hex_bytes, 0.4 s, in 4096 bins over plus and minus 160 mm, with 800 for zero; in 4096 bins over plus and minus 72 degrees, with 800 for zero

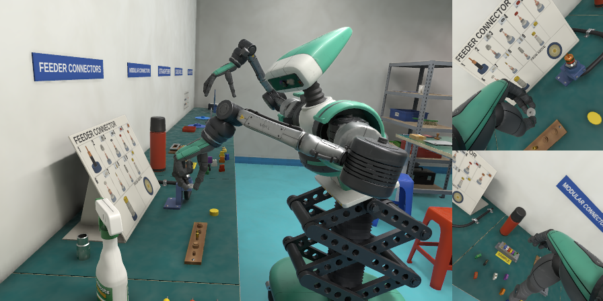R -21 87 1346, 1 100 -1, -100 1 -6, 96, tips 15 -12 123, 21 106 124, 4 106 125, -13 107 122, -28 104 102. L -80 288 783, 0 100 -2, 98 -1 -20, 10, tips 14 -32 124, 25 -57 125, 6 -56 126, -10 -42 57, -22 -41 52. Camera 1075, 1 24 97, 100 -5 0

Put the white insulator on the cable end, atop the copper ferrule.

7FF800800800800800000800800800800800800800800800800800800800800800BC467B6A8800800800FFF800800800800800800800800800800800800800800800
